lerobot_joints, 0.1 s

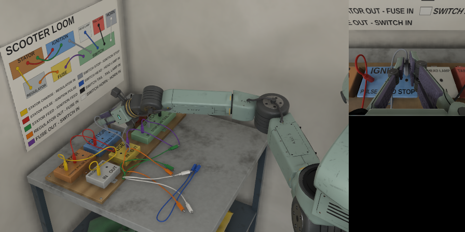R joints 48 98 -92 80 -109 39 34, 1013 -47 86, 80 15 -57, 18 -98 0, 10. Torso joints 580. Base. Camera 67 708 892, 53 -64 -56, -77 -64 -1
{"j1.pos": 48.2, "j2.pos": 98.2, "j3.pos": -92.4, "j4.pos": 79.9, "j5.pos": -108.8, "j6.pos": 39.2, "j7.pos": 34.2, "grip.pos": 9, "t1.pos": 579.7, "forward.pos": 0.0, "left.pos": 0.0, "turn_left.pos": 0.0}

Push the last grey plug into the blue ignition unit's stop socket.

{"j1.pos": 48.5, "j2.pos": 98.0, "j3.pos": -92.6, "j4.pos": 80.3, "j5.pos": -109.3, "j6.pos": 39.1, "j7.pos": 34.5, "grip.pos": 0, "t1.pos": 579.7, "forward.pos": -0.1, "left.pos": 0.0, "turn_left.pos": 0.0}
